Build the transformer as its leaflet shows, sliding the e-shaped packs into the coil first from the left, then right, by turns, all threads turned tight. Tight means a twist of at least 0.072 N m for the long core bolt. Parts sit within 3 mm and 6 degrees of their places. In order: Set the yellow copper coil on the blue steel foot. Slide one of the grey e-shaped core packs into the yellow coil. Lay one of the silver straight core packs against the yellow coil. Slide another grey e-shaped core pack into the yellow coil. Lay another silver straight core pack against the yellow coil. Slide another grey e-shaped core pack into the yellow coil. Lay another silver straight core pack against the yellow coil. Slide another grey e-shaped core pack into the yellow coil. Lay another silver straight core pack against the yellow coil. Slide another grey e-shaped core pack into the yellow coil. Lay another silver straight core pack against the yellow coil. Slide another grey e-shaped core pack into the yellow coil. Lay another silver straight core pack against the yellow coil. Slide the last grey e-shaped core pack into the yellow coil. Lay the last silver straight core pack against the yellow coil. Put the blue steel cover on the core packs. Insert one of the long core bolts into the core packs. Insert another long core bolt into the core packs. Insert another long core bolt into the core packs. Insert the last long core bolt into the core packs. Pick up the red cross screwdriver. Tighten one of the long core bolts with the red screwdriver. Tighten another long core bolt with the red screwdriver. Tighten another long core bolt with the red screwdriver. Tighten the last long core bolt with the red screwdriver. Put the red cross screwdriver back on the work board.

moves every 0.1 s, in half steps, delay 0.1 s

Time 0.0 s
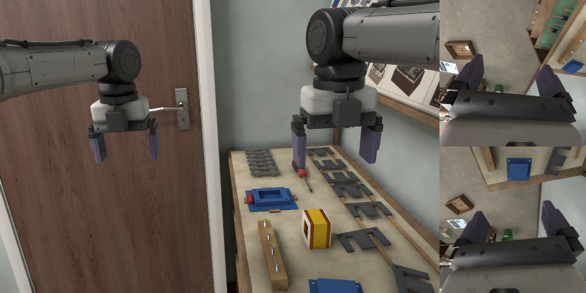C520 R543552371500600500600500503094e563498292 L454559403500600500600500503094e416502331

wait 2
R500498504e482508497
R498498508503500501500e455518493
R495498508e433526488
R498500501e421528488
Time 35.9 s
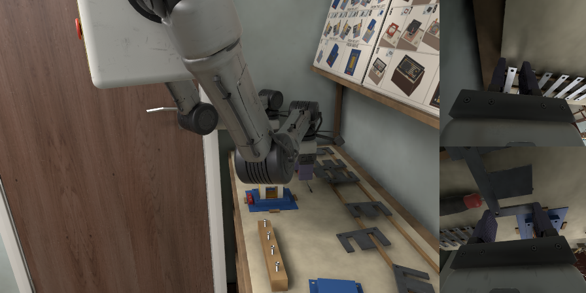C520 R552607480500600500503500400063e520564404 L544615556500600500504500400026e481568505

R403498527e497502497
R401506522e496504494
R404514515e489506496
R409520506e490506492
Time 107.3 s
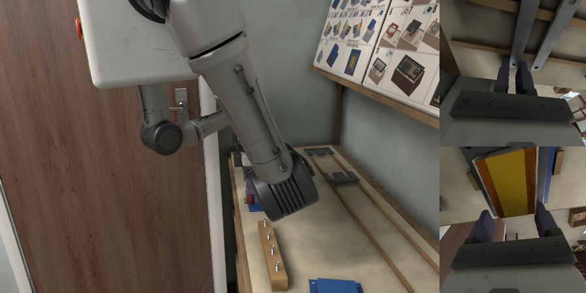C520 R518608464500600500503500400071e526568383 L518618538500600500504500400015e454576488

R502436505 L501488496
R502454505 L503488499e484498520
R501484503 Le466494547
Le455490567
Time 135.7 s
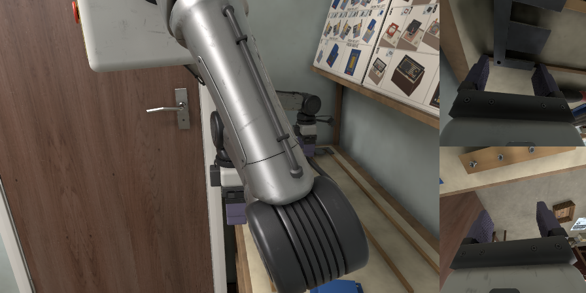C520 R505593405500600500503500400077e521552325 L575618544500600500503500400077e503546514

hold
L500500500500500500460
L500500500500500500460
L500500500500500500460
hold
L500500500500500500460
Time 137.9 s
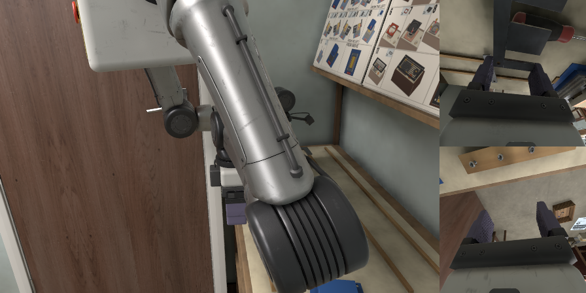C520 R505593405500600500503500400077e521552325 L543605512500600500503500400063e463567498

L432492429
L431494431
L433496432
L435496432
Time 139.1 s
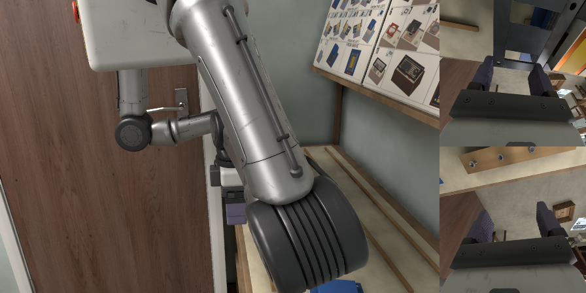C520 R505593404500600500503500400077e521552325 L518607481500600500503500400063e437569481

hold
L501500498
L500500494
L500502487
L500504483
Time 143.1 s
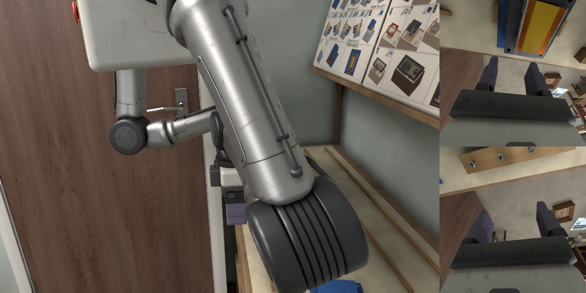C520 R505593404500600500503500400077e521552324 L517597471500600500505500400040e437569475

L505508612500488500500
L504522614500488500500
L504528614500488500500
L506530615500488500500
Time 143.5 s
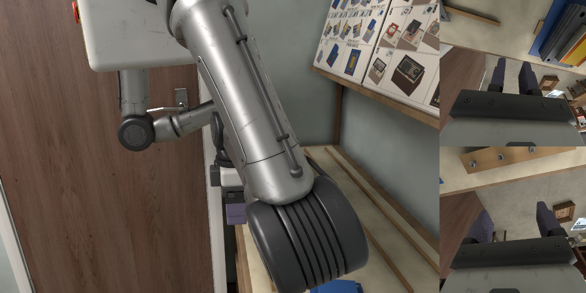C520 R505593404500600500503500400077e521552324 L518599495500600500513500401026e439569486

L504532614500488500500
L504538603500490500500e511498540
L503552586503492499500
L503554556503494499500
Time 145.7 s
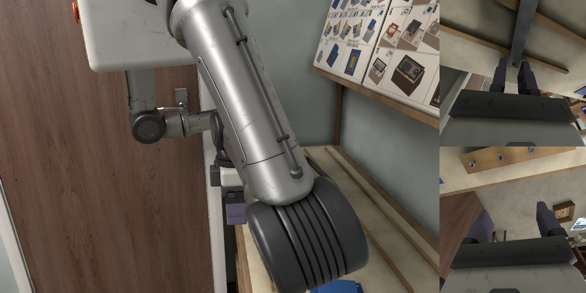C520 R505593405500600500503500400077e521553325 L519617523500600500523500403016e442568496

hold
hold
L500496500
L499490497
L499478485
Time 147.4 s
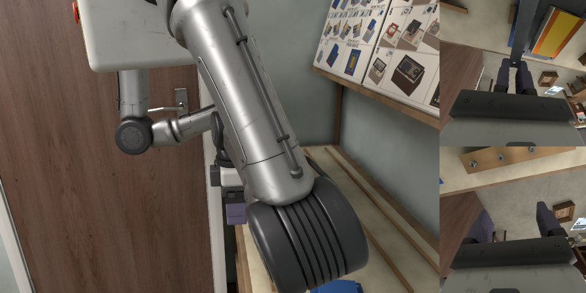C520 R505593404500600500503500400077e521553325 L517597468495600500508500400015e440569470

L499516415499508502500
L502526441499506502500
L505530474
L507526498
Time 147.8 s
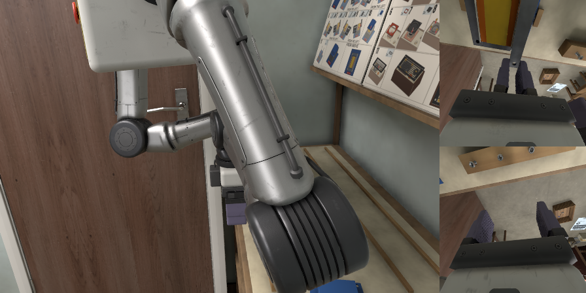C520 R505593404500600500503500400077e521553325 L517600452493600500503500400015e440568464

L506518508500500500500
L504508508
L503502503
hold
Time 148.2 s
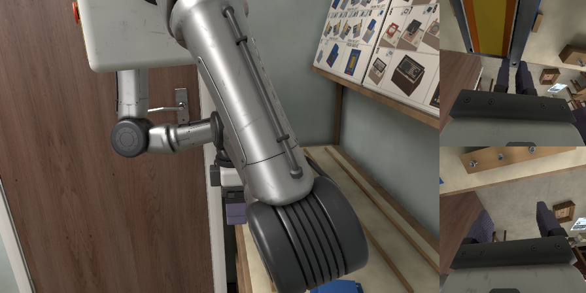C520 R505593405500600500503500400077e521553325 L518604453493600500503500400015e441568465

hold
hold
L501504503
L501508503
L501510503
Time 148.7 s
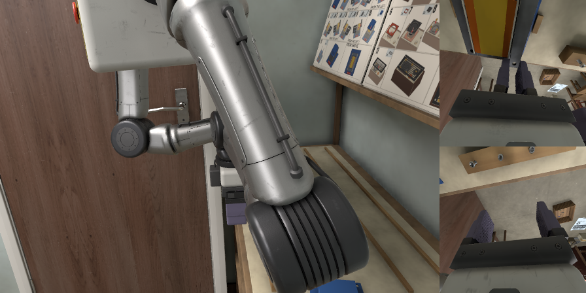C520 R505593404500600500503500400077e521553325 L518604454493600500503500400015e441568465

L502508501500500500510
L500506500500500500507
L500502500
hold
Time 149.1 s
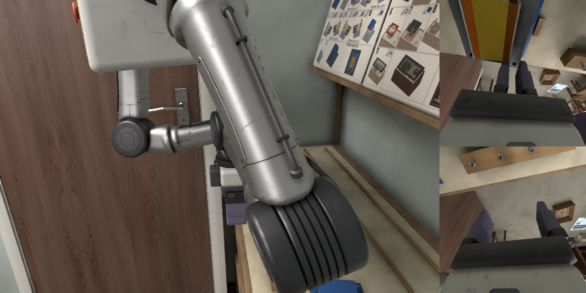C520 R505593405500600500503500400077e521553325 L518606454493600500503500400015e441568465

hold
hold
R503502499500500500491
R515506488500502500500e514484486 L497492501
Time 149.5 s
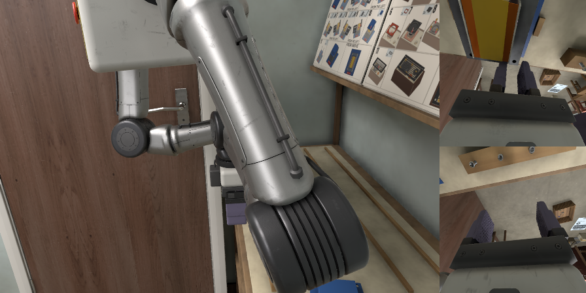C520 R505593405500600500503500400077e521552324 L518606454493600500503500400022e441568465

R533512473500504500500 L494482504
R556518456500506500500 L493470521
R570524446500508500500 L491464543501500498500
R576526442500510500500 L494470572
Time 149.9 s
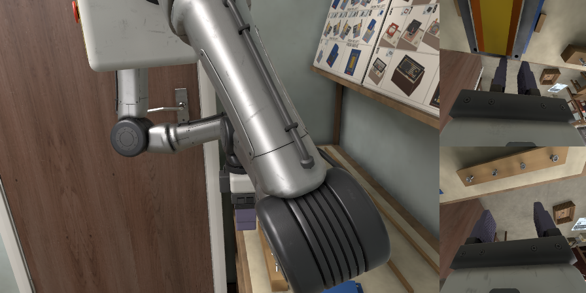C520 R513596398500600500499500400068e525544316 L517601457493600500503500400022e439568467

R576526440500510500500 L499482593499500497500
R576526440500510500500 L502490603
R578526441500510500500 L501492604501500498500
R576528440500510500500e518452466 L499492604501500496500
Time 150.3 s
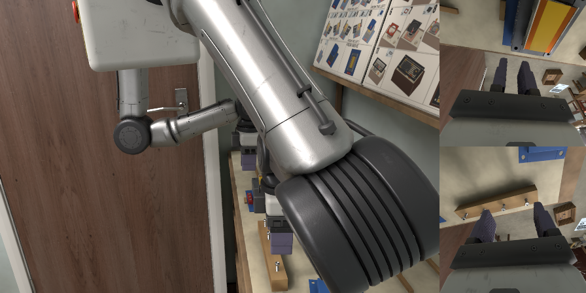C520 R529602385500600500492500400068e528533306 L516597476495600499503499400022e439569479

R576528442500510500500 L501494604501500496500
R569528448501508498500 L501494604501500496500
R558528455501508498500 L501494604
R535528472 L499494604501500498500e503492550
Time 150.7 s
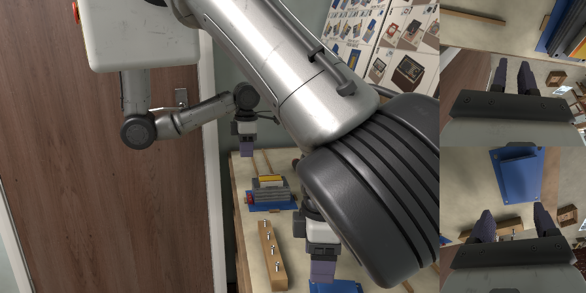C520 R544608374500600500486500401068e530526301 L517596498498600500503500400022e439569491

R515524486 L501496600501500496500
R503514499 L501500581
L500504559501500498500
L502502530
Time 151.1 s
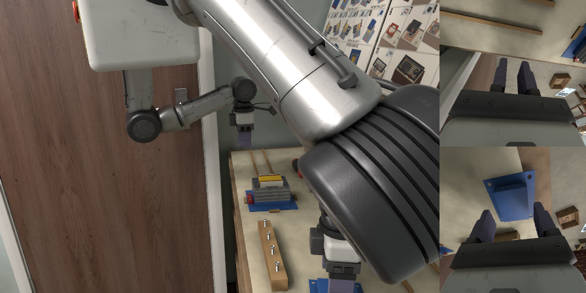C520 R548612371500600500484500401068e530527302 L517596517500600500503500400022e439567500

R501500498
L500500500
hold
hold
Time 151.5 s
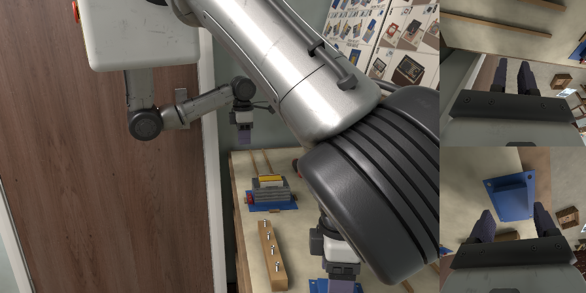C520 R548612371500600500484500401068e530527302 L517596519500600500503500400022e439567500

R500506500
R501512498
R501522498
R501526498
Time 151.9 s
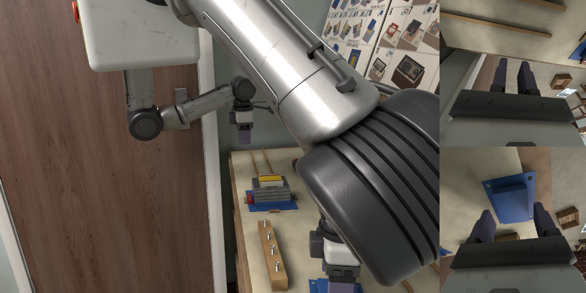C520 R548615371500600500484500401068e530528302 L517596519500600500503500400022e439567500

R498524499
R498518499
R500510500
hold
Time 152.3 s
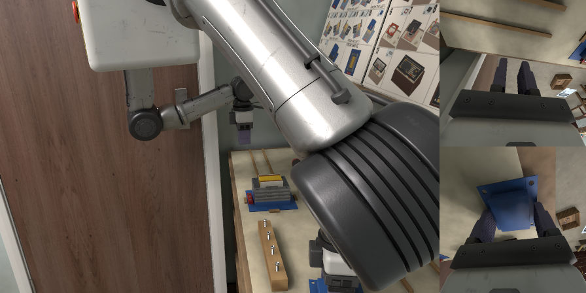C520 R548619371500600500484500401068e529530303 L517596519500600500503500400022e439567500

hold
R500500500500500500479
hold
hold
hold
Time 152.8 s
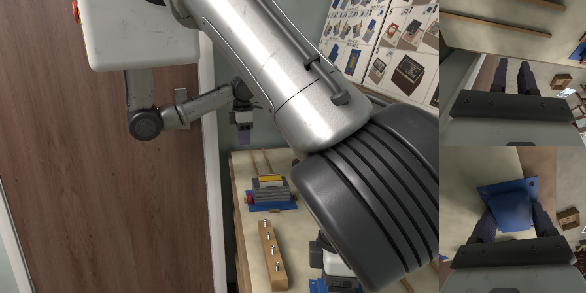C520 R548619371500600500484500401056e529530303 L517596519500600500503500400022e439567500

hold
hold
R500498500
R499486502
R499474508
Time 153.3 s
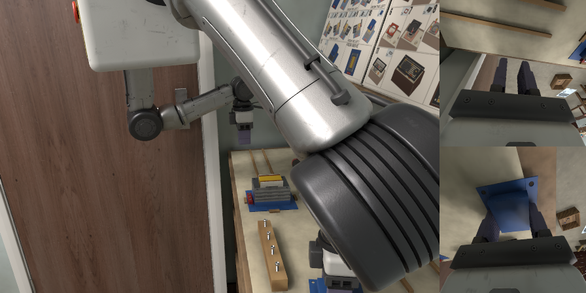C520 R548618371500600500484500401052e529529303 L517596519500600500503500400022e439567500

R494462534500498500500
R488458564 L500500500
R482464593500496500500
R481472608500494500500e523554567
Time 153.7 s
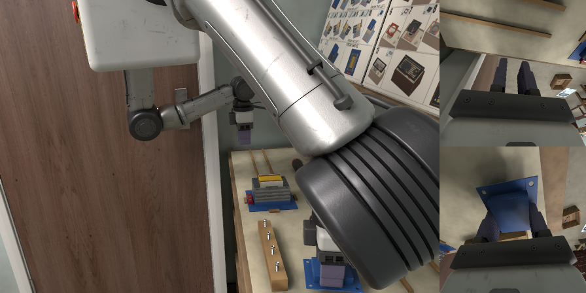C520 R546610382500600500486500401052e531533308 L517596519500600500503500400022e439567500

R479478613500492500500e525558579
R479478612500492500500e520556586
R478478611500494500500e516554593
R479476612500494500500
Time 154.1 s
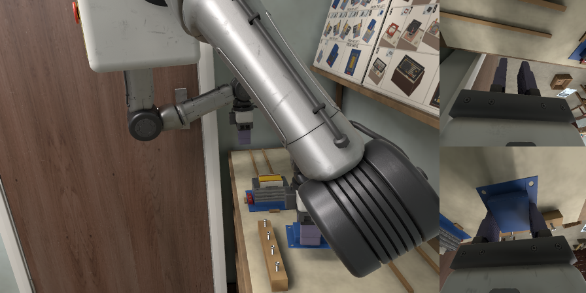C520 R541605406500600500491500400052e535545326 L517596519500600500503500400022e439567500

R479476613500494500500
R479476613502494501500
R478478611502494501500
R478478611500492500500e511522612
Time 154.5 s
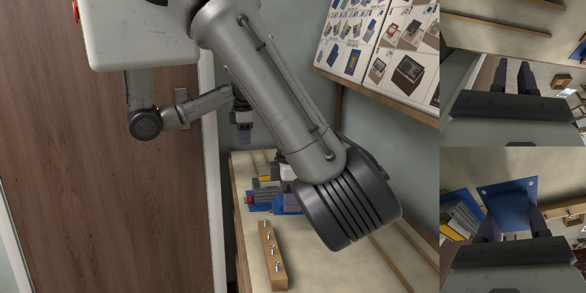C520 R536601430500600500495500400052e537554348 L517596519500600500503500400022e439567500

R479482612500492500500e510516614
R479486613500494500500e504512614
R479494607500494500500
R480502597500494500500
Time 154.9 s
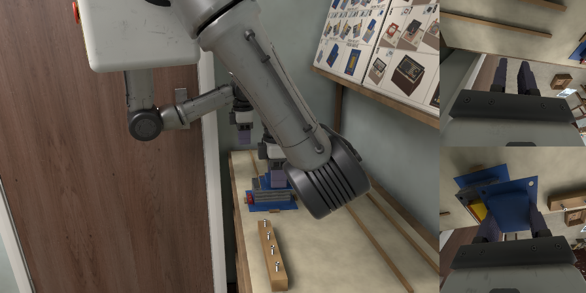C520 R532598453500600500500500400052e538557372 L517596519500600500503500400022e439567500

R487510566
R494512534502498501500
R499508510
hold
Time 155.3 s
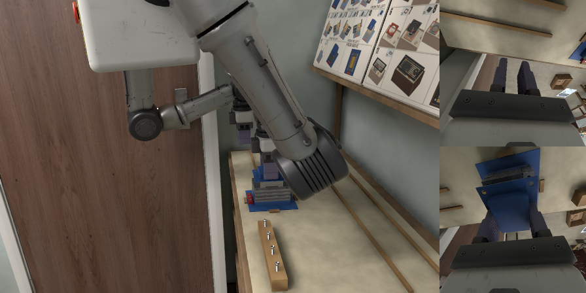C520 R530600462500600500502500400052e536557381 L517596519500600500503500400022e439567500

hold
hold
R499502497501500498500
R499506497499500497500
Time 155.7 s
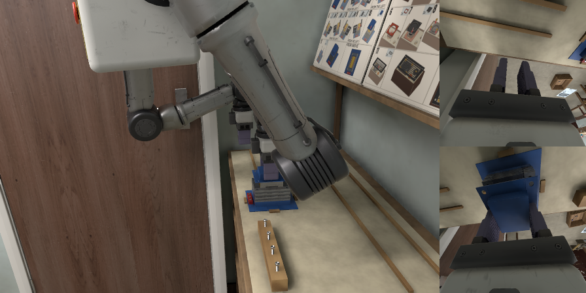C520 R530600462500600500502500400052e536557381 L517596519500600500503500400022e439567500

R499508497499500497500
R501510498
R501516498501500498500
R501520498
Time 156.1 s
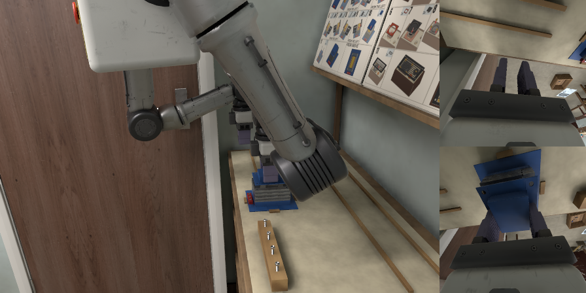C520 R530603462501600500502500400052e535557380 L517596519500600500503500400022e439567500

R500518500
R500512500
R500506500
hold
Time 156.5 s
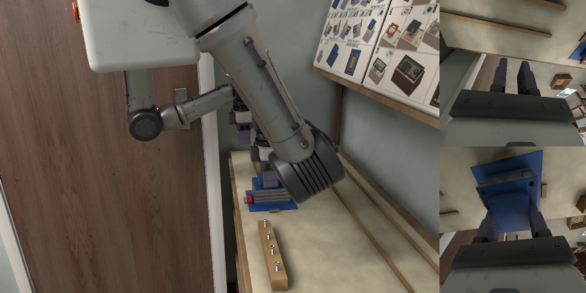C520 R530605462501600500502500400052e535558380 L517596519500600500503500400022e439567500

hold
R500502500500500500510
R500502500500500500508
hold
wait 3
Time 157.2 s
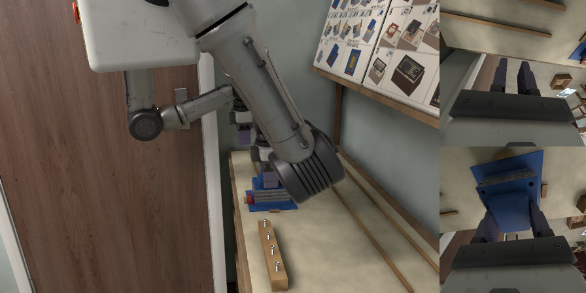C520 R530606462501600500502500400060e535558380 L517596519500600500503500400022e439567500

R506498500
R516496502
R537496503499500502500
R561498502e530480504
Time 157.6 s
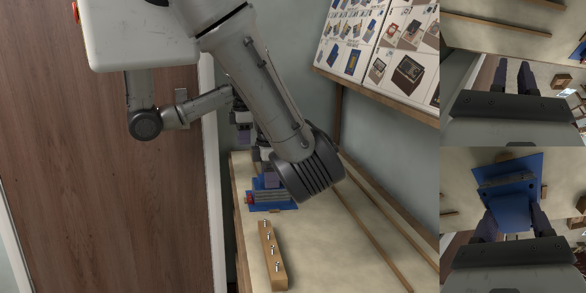C520 R532605462501600500502500400060e536557380 L517596519500600500503500400022e439567500

R576500501
R578504500
R559520502499500502500
R531542503
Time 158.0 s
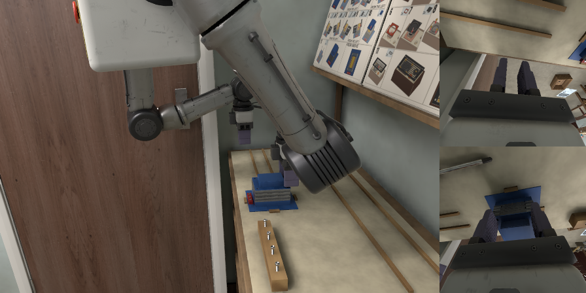C520 R547606462500600500502500400060e542553382 L517596519500600500503500400022e439567500

R511558500499502502500
R496560499499500504500
R490538499501500504500
R487520500
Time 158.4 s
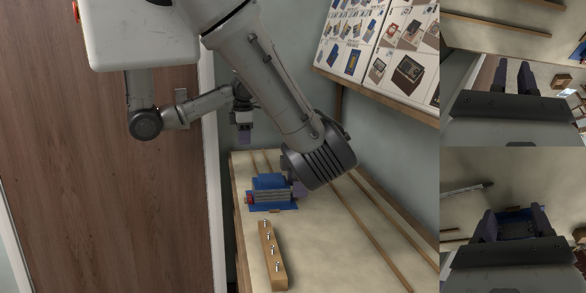C520 R549616462497600499503499400060e539555383 L517596519500600500503500400022e439567500

R489506500
R491500501
hold
hold
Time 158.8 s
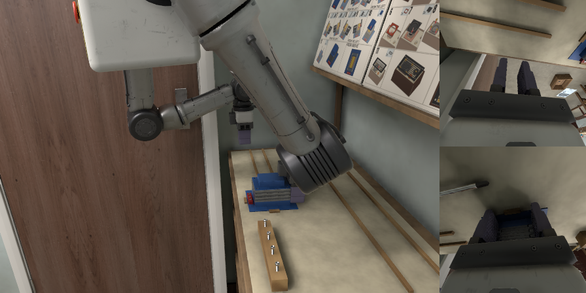C520 R548618462497600500502500400060e538555383 L517596519500600500503500400022e439567500

R497498501
R506496502
R508494501500500500533
R509496499
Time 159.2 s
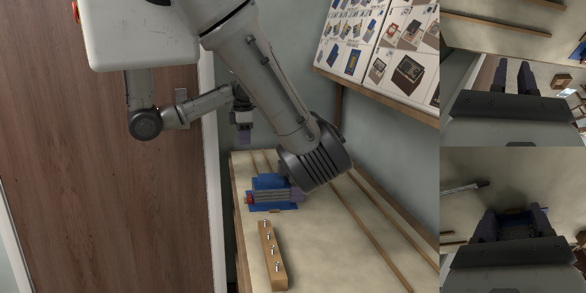C520 R548617463497600500502500400060e539555383 L517596519500600500503500400022e439567500

hold
hold
hold
hold
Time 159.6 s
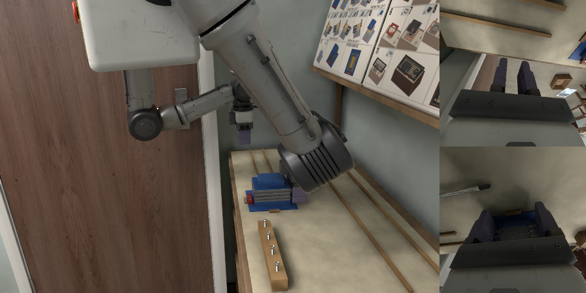C520 R549617462497600500502500400081e539555383 L517596519500600500503500400022e439567500

hold
hold
R491500501
R475498500499500496500
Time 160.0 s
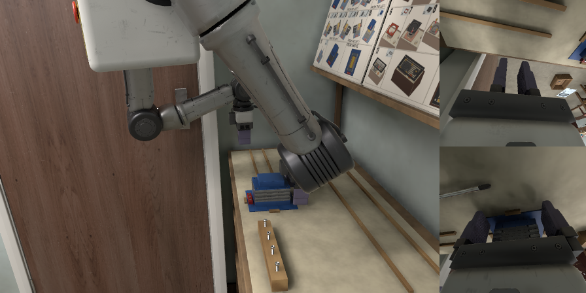C520 R549617462497600500502500400093e539555383 L517596519500600500503500400022e439567500

R451498500e488510492
R429500498499500496500e480514491
R427500497
R439500499
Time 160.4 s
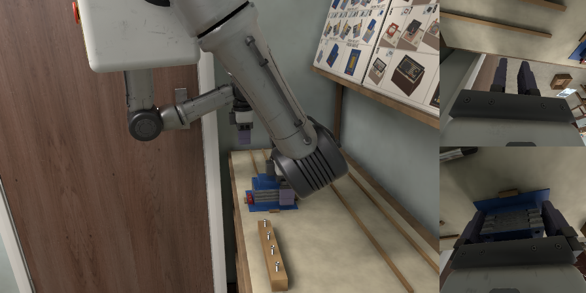C520 R536617462500600499502499400093e535558382 L517596519500600500503500400022e439567500

R462500499
R485500501
hold
R500500500
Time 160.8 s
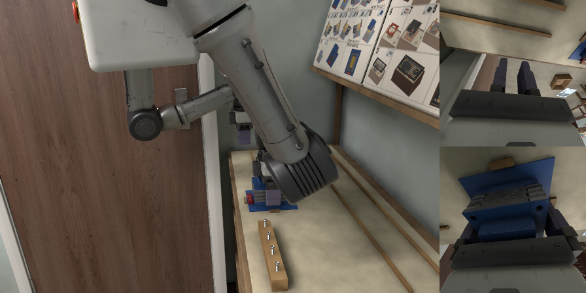C520 R531617462500600499502499400093e532559382 L517596519500600500503500400022e439567500

R500500500500500500479
hold
hold
hold
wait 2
